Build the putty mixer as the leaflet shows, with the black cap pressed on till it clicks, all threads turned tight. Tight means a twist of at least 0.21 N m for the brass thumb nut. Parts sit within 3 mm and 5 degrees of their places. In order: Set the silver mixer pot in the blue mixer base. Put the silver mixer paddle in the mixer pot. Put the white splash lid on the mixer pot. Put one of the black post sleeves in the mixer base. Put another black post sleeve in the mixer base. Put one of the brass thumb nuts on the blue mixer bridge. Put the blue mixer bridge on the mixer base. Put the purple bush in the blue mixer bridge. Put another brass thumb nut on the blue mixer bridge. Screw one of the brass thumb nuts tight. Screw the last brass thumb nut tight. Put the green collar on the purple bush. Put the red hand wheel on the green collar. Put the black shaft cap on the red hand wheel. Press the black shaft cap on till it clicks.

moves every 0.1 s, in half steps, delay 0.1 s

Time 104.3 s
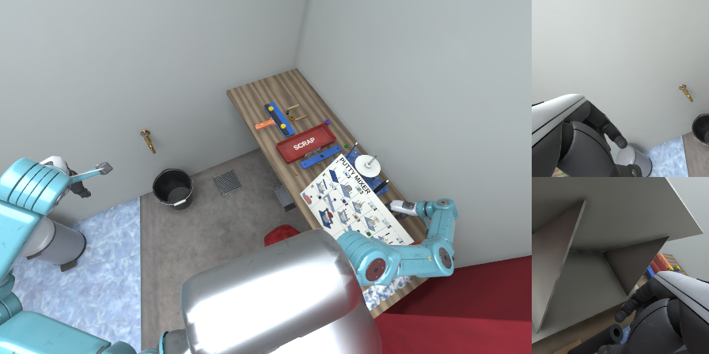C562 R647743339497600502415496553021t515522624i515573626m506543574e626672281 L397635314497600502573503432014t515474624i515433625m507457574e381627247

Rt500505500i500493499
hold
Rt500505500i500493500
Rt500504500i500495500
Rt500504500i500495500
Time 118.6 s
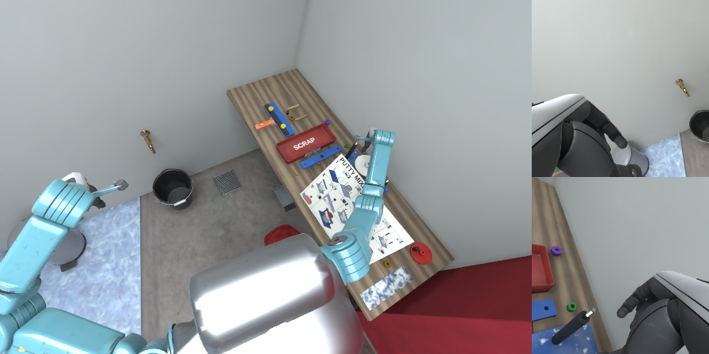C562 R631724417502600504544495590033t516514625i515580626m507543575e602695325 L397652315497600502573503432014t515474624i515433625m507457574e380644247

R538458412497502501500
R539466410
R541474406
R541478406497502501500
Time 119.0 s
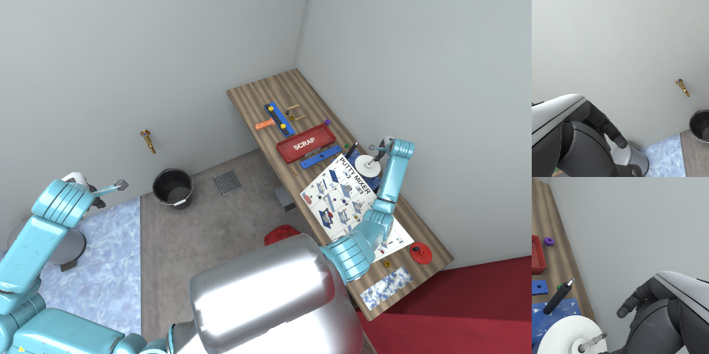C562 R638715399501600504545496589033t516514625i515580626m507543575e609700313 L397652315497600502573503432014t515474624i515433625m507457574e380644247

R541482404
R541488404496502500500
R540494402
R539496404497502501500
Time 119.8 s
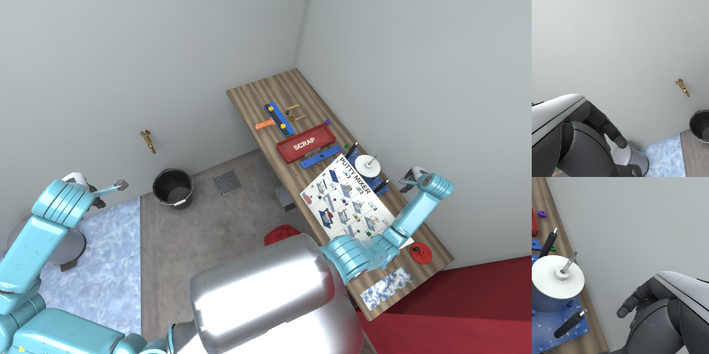C562 R654711359500600502548498588033t516514625i515580626m507543575e611708292 L397652314497600502573503432014t515474624i515433625m507457574e380644247

R530512400496508500500
R529514402496508500500
R527520403497510501500
R525524402497510501500
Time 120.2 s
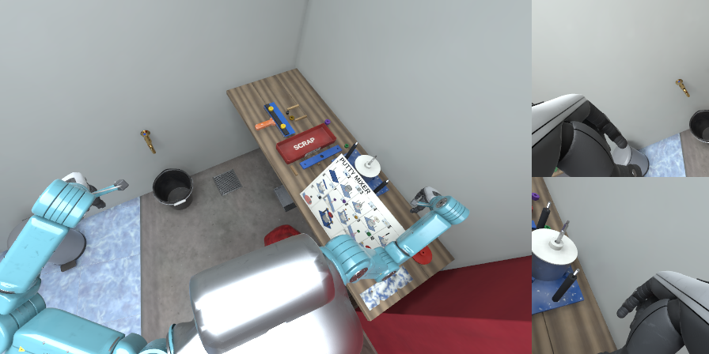C562 R661713338500600500553500585033t516514625i515580626m507543575e609711282 L397652314497600502573503432014t515474624i515433625m507457574e380644247

R520528403497508501500
R516532403497508503500
R511540406497508503500
R503546409
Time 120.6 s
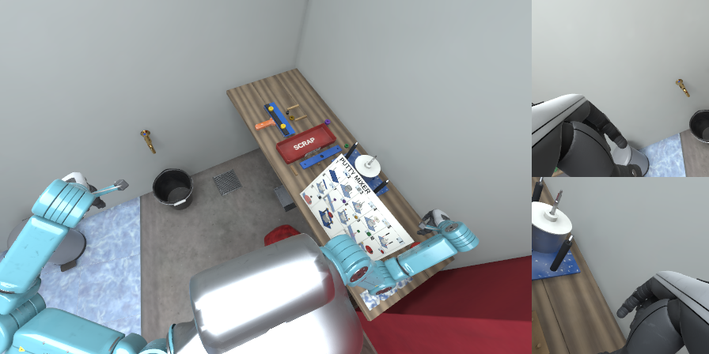C562 R665718318498600499558502581033t516514625i515580626m507543575e605714271 L397652314497600502573503432014t515474624i515433625m507457574e380644247

R493556418
R481568428498498499500
R469578441498496499500e434530472
R463582451500494500500
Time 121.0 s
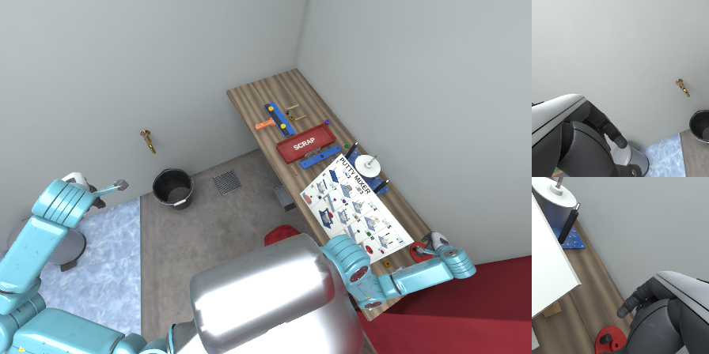C562 R664730301498600498559503580033t516514625i515580626m507543575e596718261 L397652314497600502573503432014t515474624i515433625m507457574e380644247

R459584463503490499500
R456584470503490499500
R459572478501490498500
R466556487501492498500
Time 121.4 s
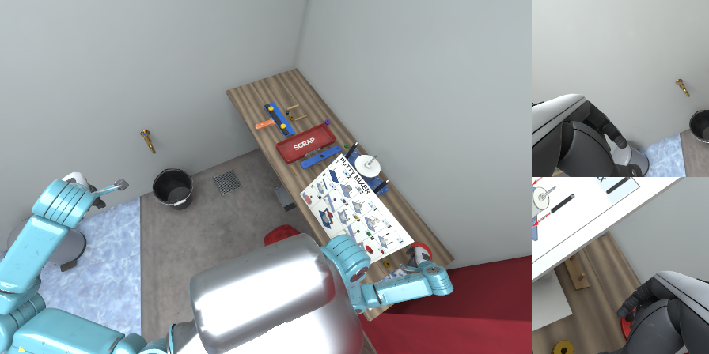C562 R656747292499600499555502584033t516514625i515580626m507543575e581724257 L398652314497600502573503432014t515474624i515433625m507457574e380643247

R481534493
R493514497502498501500
hold
hold
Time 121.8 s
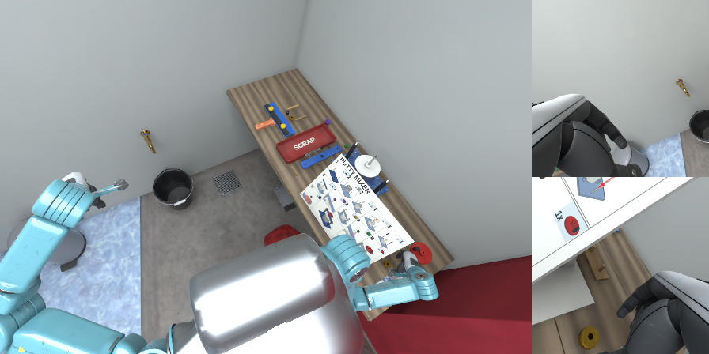C562 R651755290500600500551500586033t516514625i515580626m507543575e574725256 L397652315497600502573503432014t515474624i515433625m507457574e380643247

R498518506t499501500i500498500e492508514
R496536511t500502500e486514531
R496550511t500507499i501492499m500501498e483516538
R499552508499500497500t500502500i500497500m500501500e484510530
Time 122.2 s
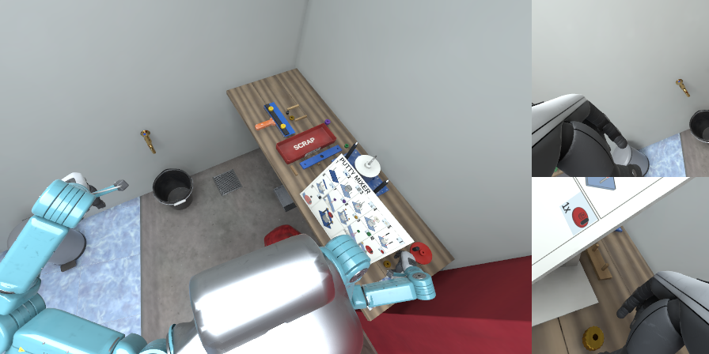C562 R651759291499600500551500586032t515514625i515579626m507543575e573727258 L397652314497600502573503432014t515474624i515433625m507457574e380644247

R499548504t500508499i501492499m500500499e489506517
R499538502t500499500i500502500m500500501
R500522500500500500500
R501508498
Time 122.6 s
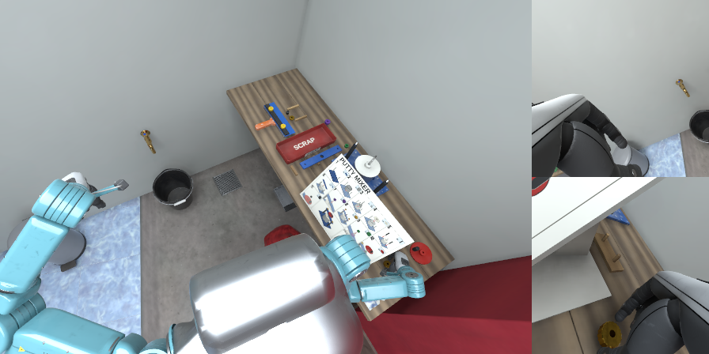C562 R650768292500600500551500586023t515520624i516573625m507544574e571728263 L397652314497600502573503432014t515474624i515433625m507457574e380644247

hold
hold
R500500500
Rt500505500i500495500
hold
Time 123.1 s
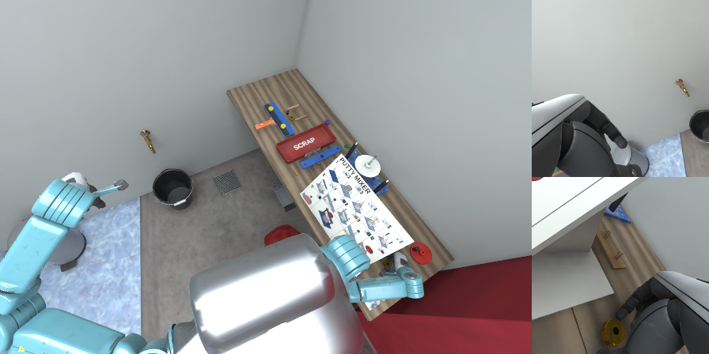C562 R651769292500600500551500586028t515517624i515577625m506544574e571728263 L397652314497600502573503432014t515474624i515433625m507457574e380644247

hold
Rt500504500i500495500
Ri500495500
Rt500503500
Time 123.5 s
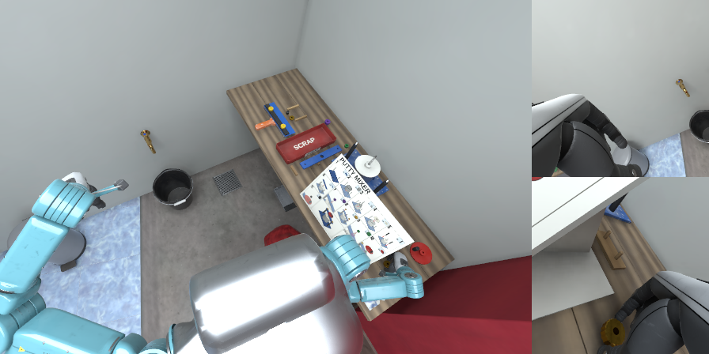C562 R651769292500600500551500586020t515522624i515571625m507544574e571728263 L397652314497600502573503432014t515474624i515433625m507457574e380644247

Rt500503500i500495500
Rt500504500i500495500
Ri500495500
Ri500497499
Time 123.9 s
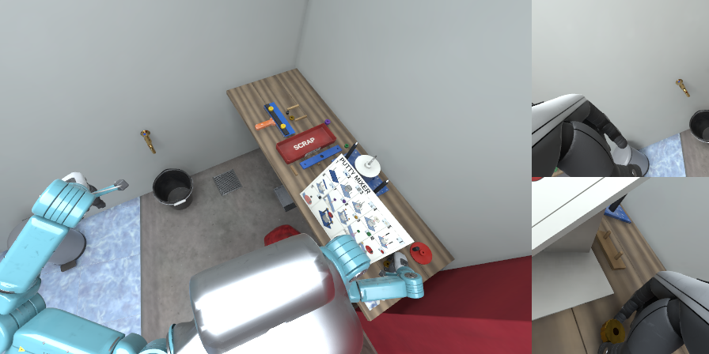C562 R651769292500600500551500586015t516525624i515567626m507544574e571728263 L397652314497600502573503432014t515474624i515433625m507457574e380644247

Rt500508498i501491497m500500497
Rt501514496i502486495
Rt501515496i502486496m500500497
Rt501516496i502486496m500500497
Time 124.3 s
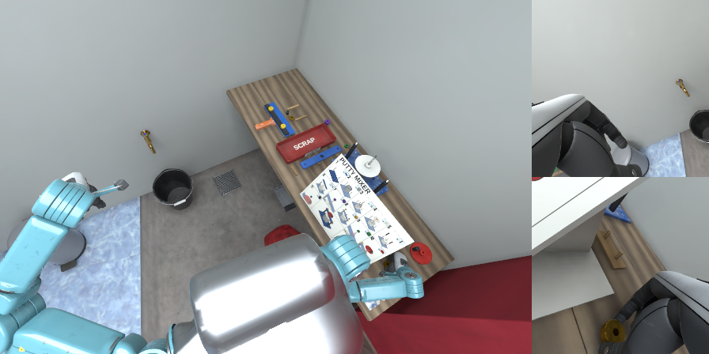C562 R651769292500600500551500586013t515526624i515565625m507544572e571728263 L397652315497600502573503432014t515474624i515433625m507457574e380644247

Rm500500497
Rm500500497
Rt502515496m500500497
R500496500
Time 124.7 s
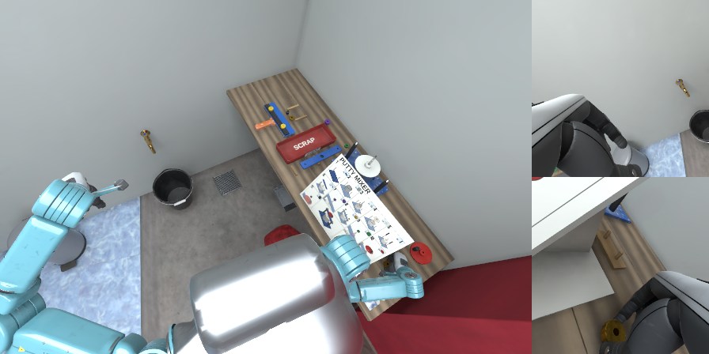C562 R650769292500600500551500586013t515527624i515565625m507544569e571728263 L397652314497600502573503432014t515474624i515433625m507457574e380644247

R501480498m500500497
R501462492
R497444486500504500500m500500497e503498499
R492434482500508500500e501504515
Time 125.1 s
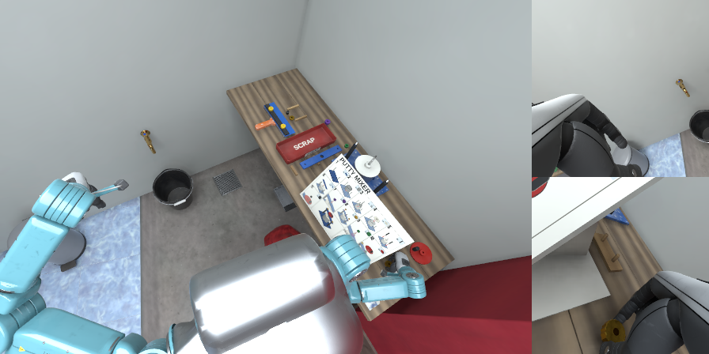C562 R651766291500600500551500586012t515527624i515565625m507544566e571728262 L398652315497600502573503432014t515474624i515433625m507457574e380644247

R490432481500512500500e499504514
R489438479499514502500t503515496m500501499e501500503
R490448481501512503500
R491458484502510501500
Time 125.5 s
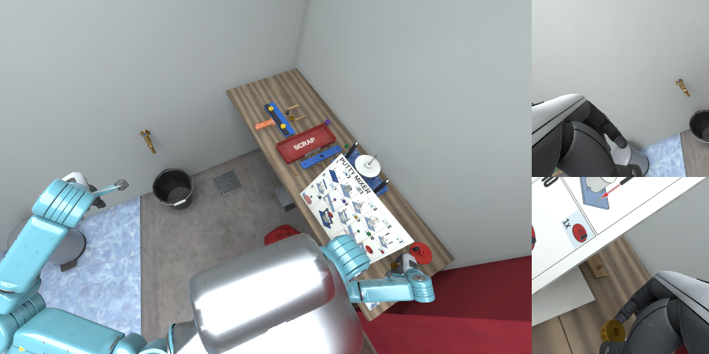C562 R649752287500600500558500582013t515527624i515565625m507544564e571728263 L397652315497600502573503432014t515474624i515433625m507457574e380644247

R495476492
hold
hold
hold
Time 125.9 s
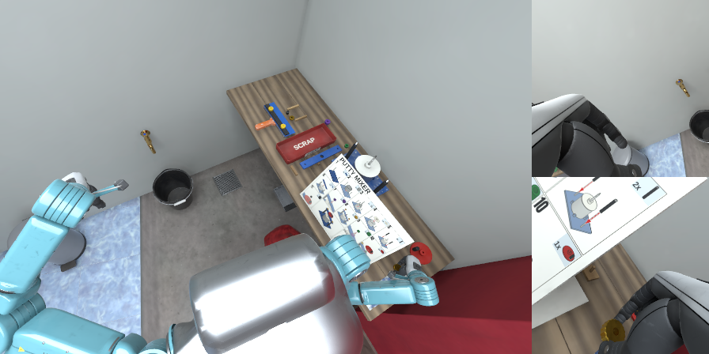C562 R647747285500600500561500579013t516527624i515565625m507545563e571728262 L397652315497600502573503432014t515474624i515433625m507457574e380644247

B499504500
B497515499
B495531497
B493544496
B492551496
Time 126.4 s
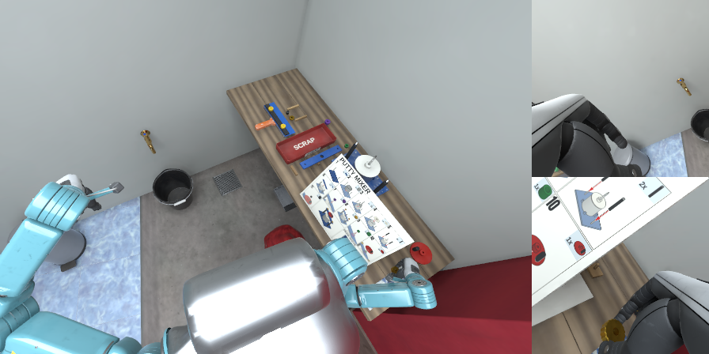C562 R643747281500600500562500579013t516527624i515565625m507545563e566728258 L394652312497600502573503432014t515474624i515433625m507457574e374643244

B491552496
B492545497
B494533498
B497517499
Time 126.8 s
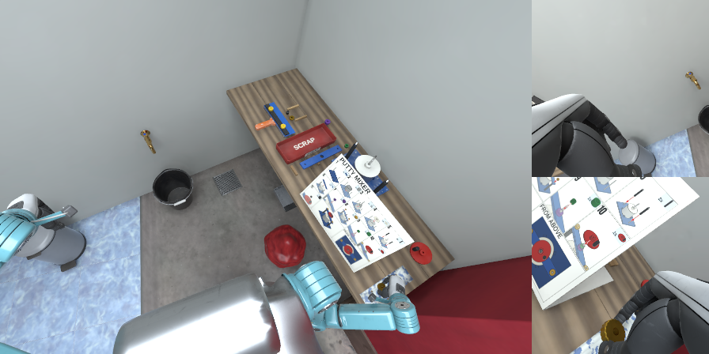C562 R625746266500600500563500578013t516527624i515565625m507545563e549728244 L375652299498600502572503431014t515474624i515433625m507457574e357643232

B500505497
R505502504497500501500 B503500493
B506502486
R498498499 B509506479
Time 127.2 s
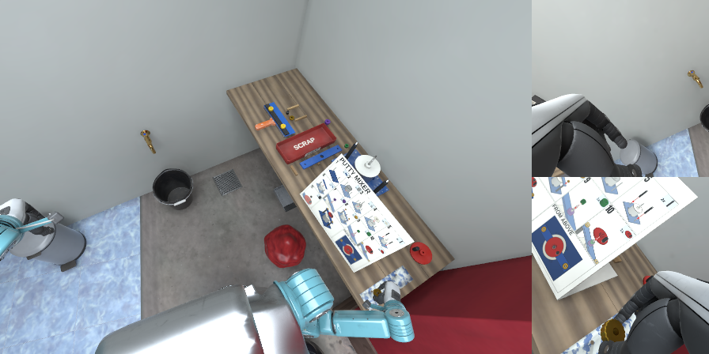C562 R622747262500600500563500577013t516527624i515565625m507545563e545728241 L373652298497600502572503430014t515474624i515433625m507457574e353644231

B511510472
B514512465
B516514459
B519516453
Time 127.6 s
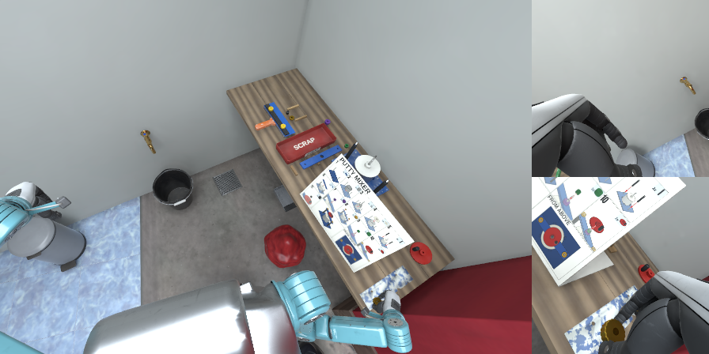C562 R619747253500600500569500572013t516527624i515565625m507545563e541728239 L374652309498600502566503425014t515474624i515433625m507457574e349643245

B521517447
B523518442
B525519437
B527521432
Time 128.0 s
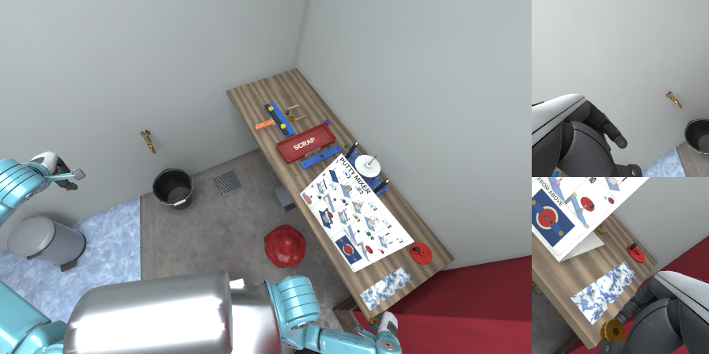C562 R612747237500600500580500560013t516527624i515565625m507545563e532728235 L378652330498600503553503415014t515474624i515433625m507457574e343643270

B529522428
B531523425
B532524423
B533524420
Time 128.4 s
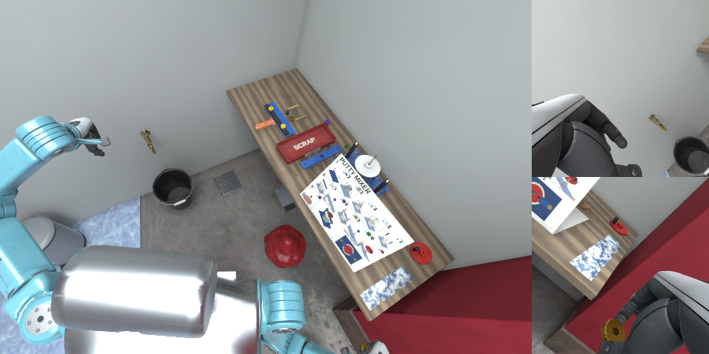C562 R598747216500600500591500542013t516527624i515565625m507545563e520728231 L390652358499600503534503406014t515474624i515433625m507457574e343643307

B534525418
B534525416
B534525416
B534525416
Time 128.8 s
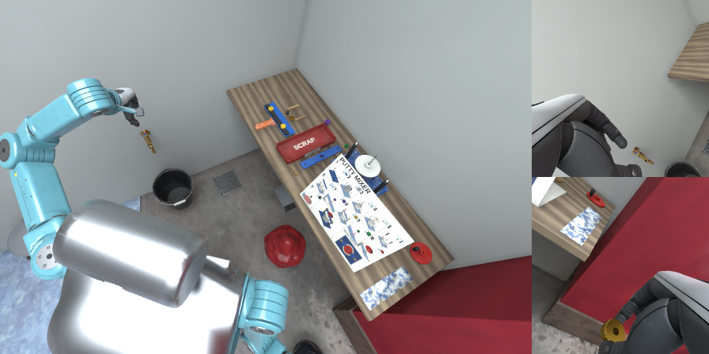C562 R577747197500600500598500518013t516527624i515565625m507545563e505728231 L410652386499600503509503400014t515474624i515433625m507457574e352643348

B534526417
B534525418
B533524419
B532524421
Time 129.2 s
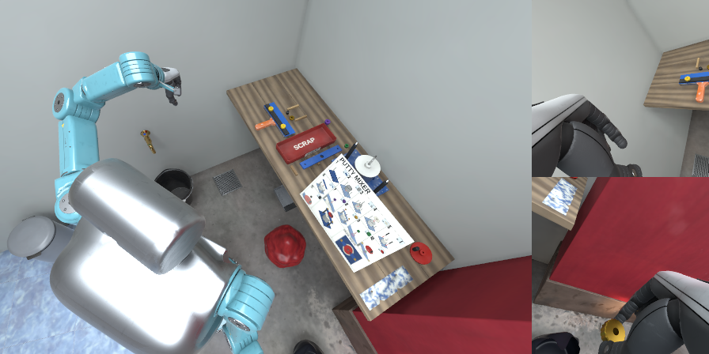C562 R551747183500600500600500493013t516527624i515565625m507545563e490728234 L437652408500600503484503401014t515474624i515433625m507457574e372643386

B531523425
B529522429
B527521432
B526520436
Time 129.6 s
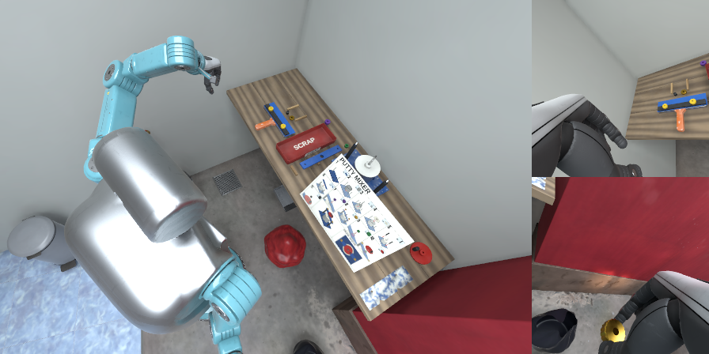C562 R526747177500600500595500470013t516527624i515565625m507545563e478728240 L466652422501600503462503408014t515474624i515433625m507457574e397643415

B524518441
B521516447
B519515453
B516513459
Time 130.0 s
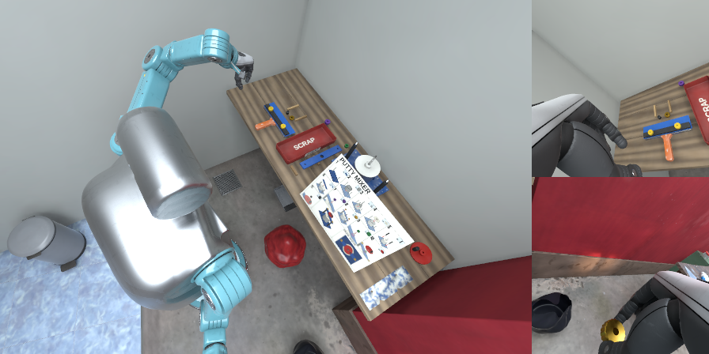C562 R505747176500600500588500453013t516527624i515565625m507545563e469728247 L491652428501600503446503416014t515474624i515433625m507457574e422643433

B514511465
B511509471
B508507478
Rt501515496 B506505485
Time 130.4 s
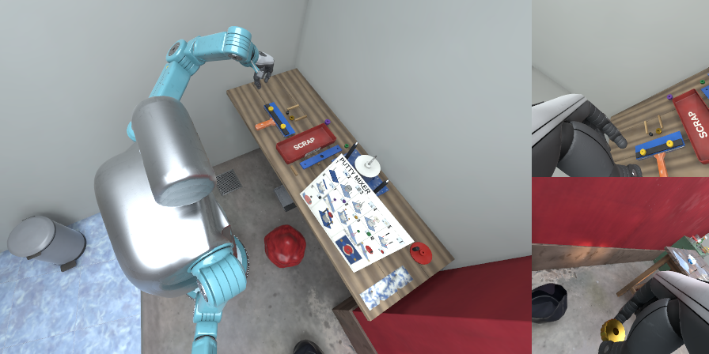C562 R493747177500600500583500444013t516527624i515565625m507545563e465728252 L506652429502600503437503422014t515474624i515433625m507457574e438643442

B503503492
B501502496
B500503493
B500505484
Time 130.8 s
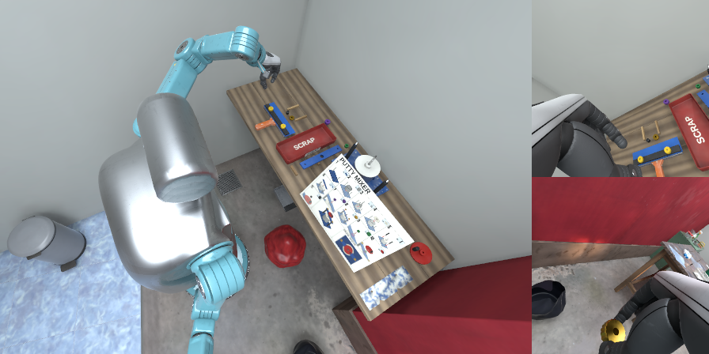C562 R489747178500600500581500441013t515527624i515565625m507545563e463728253 L511652429502600503434503425014t515474624i515433625m507457574e443643445

B501509475
B502512466
B502515458
B502518451
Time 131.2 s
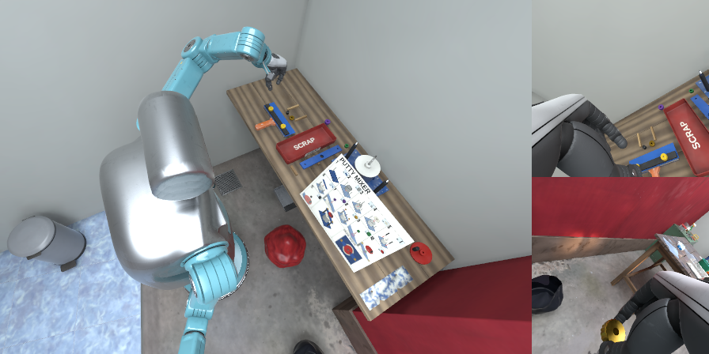C562 R478747178500600500577500436013t515527624i515565625m507545563e458728255 L517652427502600503429503429014t515474624i515433625m507457574e450643447

B502520444
B503522438
B504524433
B504526428
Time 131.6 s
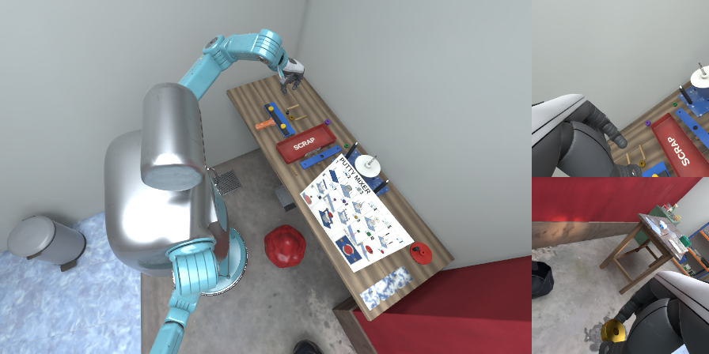C562 R451747182500600500565500424013t515527624i515565625m507545563e445728262 L531652421502600502419503442014t515474624i515433625m507457574e469643452

B504527424
B504528421
B504529419
B504529418
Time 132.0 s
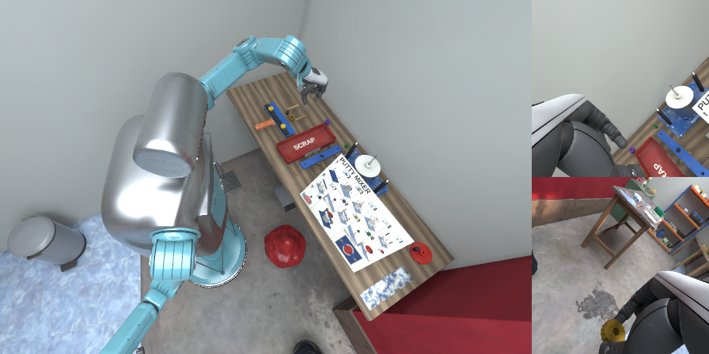C562 R417747195500600500546500411013t515527624i515565625m507545563e429728274 L549652409503600502408503462014t515474624i515433625m507457574e496643454

B505529418
B505529419
B504528420
B504527423
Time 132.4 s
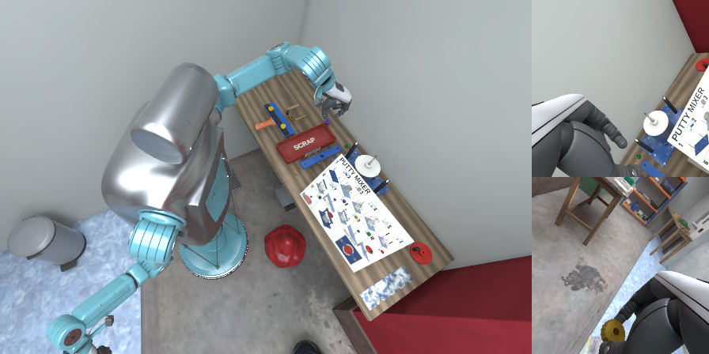C562 R385747217500600500523500403013t515527624i515565625m507545563e415728291 L565652392503600501401503486014t515474624i515433625m507457574e525643449

B504526427
B503525431
B503523436
B503521442
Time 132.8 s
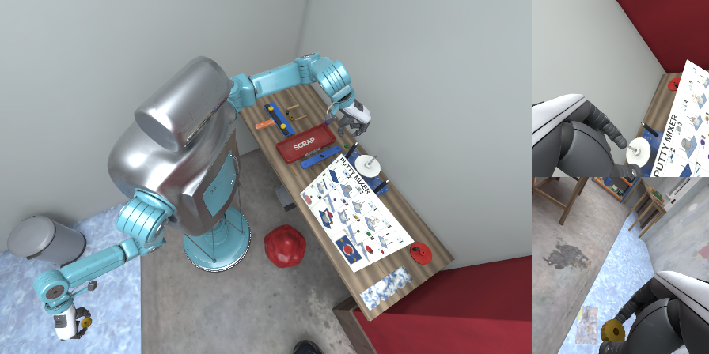C562 R360747243500600500500500400013t515527624i515565625m507545563e406728308 L576652374503600500400503508014t515474624i515433625m507457574e549643438

B503518448
B502515455
B501513463
B501510472
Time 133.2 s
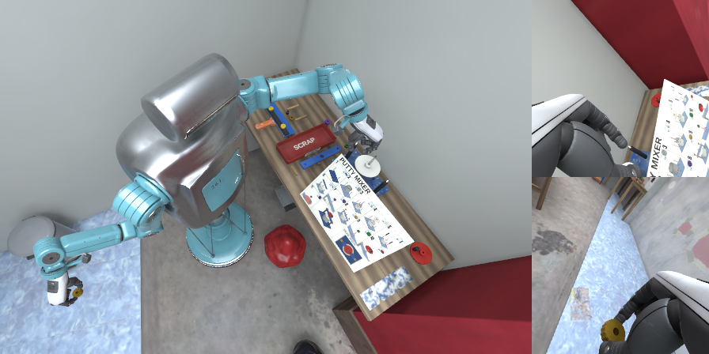C562 R347747265500600500484500401013t515527624i515565625m507545563e403728322 L581652359503600500403503524014t515474624i515433625m507457574e564643427

B501507480
B500504489
hold
hold
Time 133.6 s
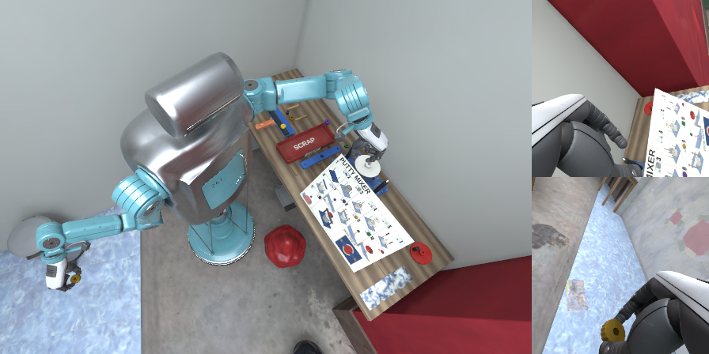C562 R343747275500600500478500403013t515527624i515565625m507545563e402728328 L582652353503600499405503531014t515474624i515433625m507457574e570643422

hold
hold
hold
hold
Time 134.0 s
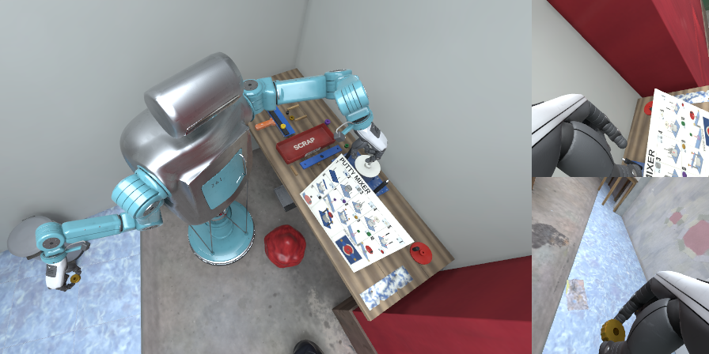C562 R342747274500600500478500403013t515527624i515565625m507545563e402728328 L582652353503600499405503531014t515474624i515433625m507457574e570643422

hold
Lt500502501i500496502m499500503
Lt499513503i500484503m499500516
Lt500526501i501474501m498483538
Lt500533498i505469497m498451546
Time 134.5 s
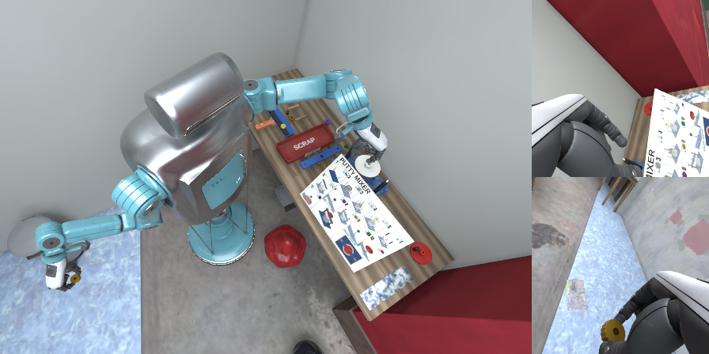C562 R342747274500600500478500403013t515527624i515565625m507545563e402728328 L582652353503600499405503531020t515477625i515427627m506457579e570644422

Lt501527496i505476496m498440533
Li505486497m500459514
Lm500477501
hold
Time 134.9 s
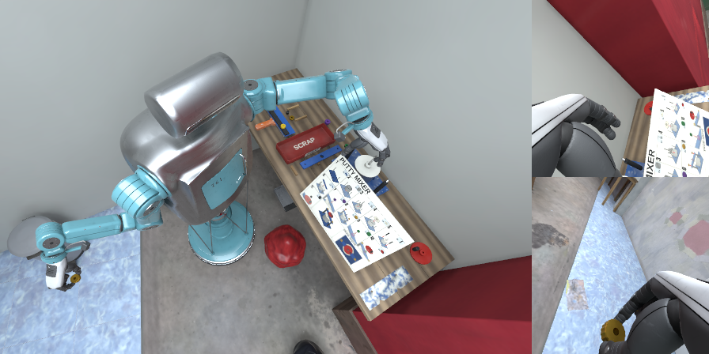C562 R342747274500600500478500403013t515527624i515565625m507545563e402728328 L582652353503600499405503531096t515510623i520396624m504403626e570644422

Lt500501500
L500502503t500492502i500506502m500502500
L503514517500504500500t500486502i500513502m500509500e497504531
L505530537500510500500t500484501i500516501m500512500
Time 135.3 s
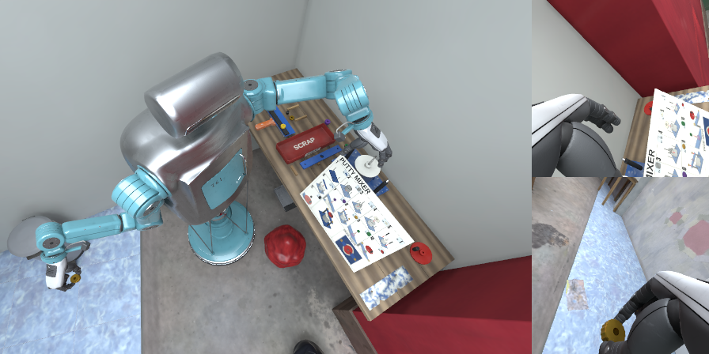C562 R342747274500600500478500403013t515527624i515565625m507545563e402728328 L582652353503600499405503531096t515511623i521395624m504395625e570644422

L507548562500516500500t499488500m500512500
L508562578500522500500t499490499i500509499m500512500
L510568588500524500500t500495500i500504500m500512500
L511570589501524501500t500494500i500505500m500505500
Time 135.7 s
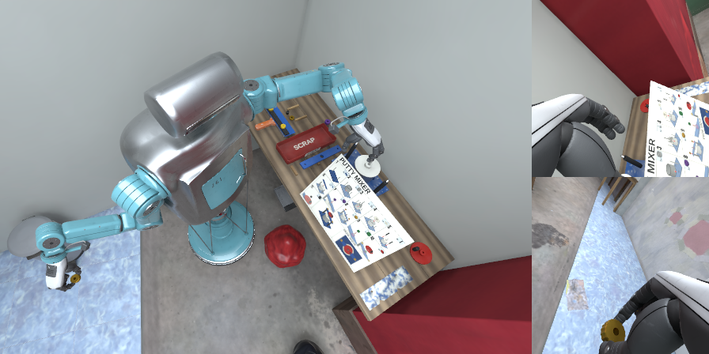C562 R343747274500600500478500403013t515527624i515565625m507545563e402728328 L583662364503600499409504541068t515494624i521412625m504410625e566649439

L511570589501524501500i500505500m500505500
L510572588499524501500t500494500m500501500
L510572591499524501500t500499500i500501500m500502500
L510570591500524500500t500494500i500504500m500502500e395480587
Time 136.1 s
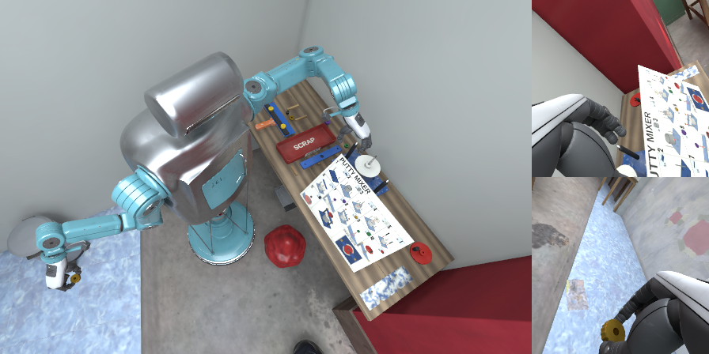C562 R343747274500600500478500403013t515527624i515565625m507545563e402728328 L585676383503600499417503556056t515488624i521418625m504417625e550653465

L511570589500526500500t500501500i500501500e403480566
L513570588500526500500i499500500m500501500e416484548
L513574585500524500500i500498500e431490536
L510580579500522500500
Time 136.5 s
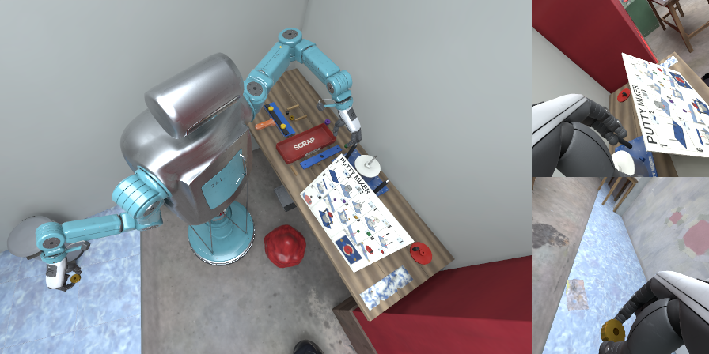C562 R342747274500600500478500403013t515527624i515565625m507545563e402728327 L587691401502600498429502570052t515486624i521420625m504419625e530649480

L507592565500518500500
Rt503516496 L506602552503514500500
L506606538501510499500
L504610533500510500500
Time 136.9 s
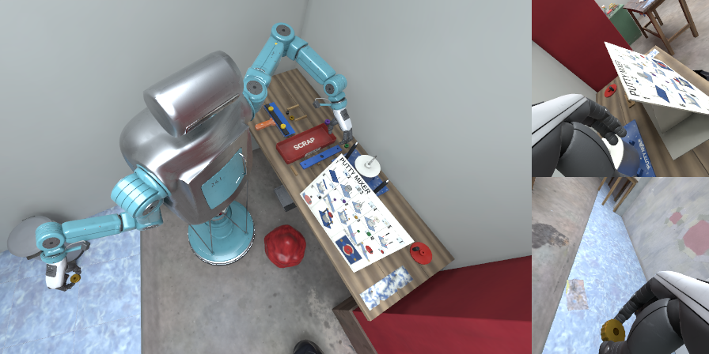C562 R342747275500600500478500403013t515527624i515565625m507545563e402727328 L589710415501600498439502579054t515488624i521419625m504419625e523648483

L504610530500508500500
L504610530500508500500
L502606528501508499500
L504600527501508499500
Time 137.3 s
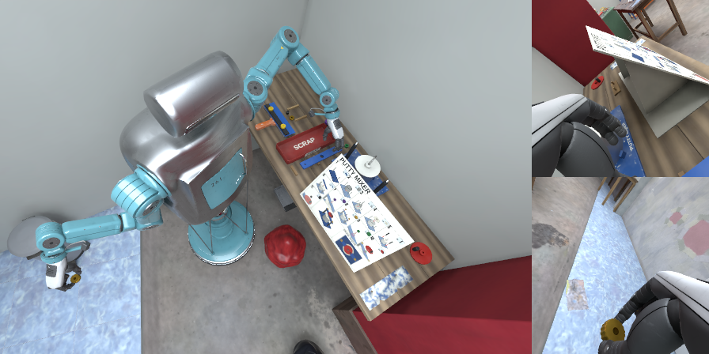C562 R342747275500600500478500403013t516527624i515565625m507545563e402727328 L589733422501600498443502582054t515488624i521419625m504419625e527651482

L502582523501506499500
L503562517500506500500
L501534510
hold
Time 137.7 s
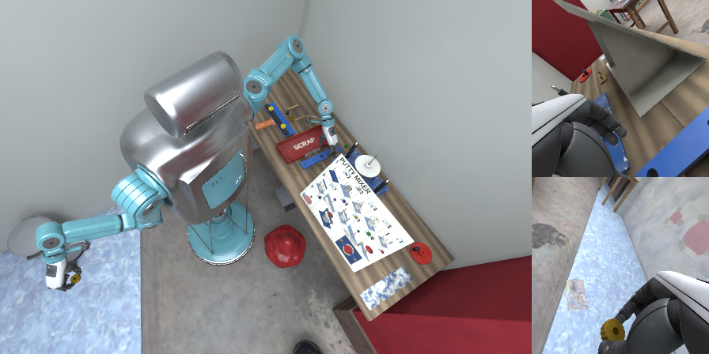C562 R343747274500600501478500403013t516527624i515565625m507545563e402727328 L590750426501600498447502585054t515488624i521419625m504419625e533657479

hold
Rt501515496
hold
Le493510501
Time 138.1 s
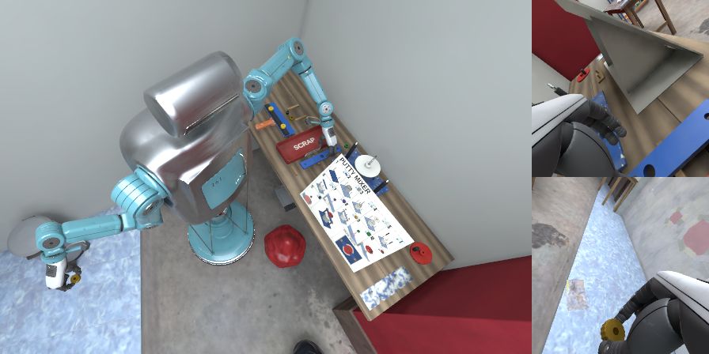C562 R342747274500600500478500403013t516527624i515565625m507545563e402727328 L590752427501600498448502585054t515488624i521419625m504419625e534657478

Le486514505
L500500500e486520505
Le486520505
Le481526507
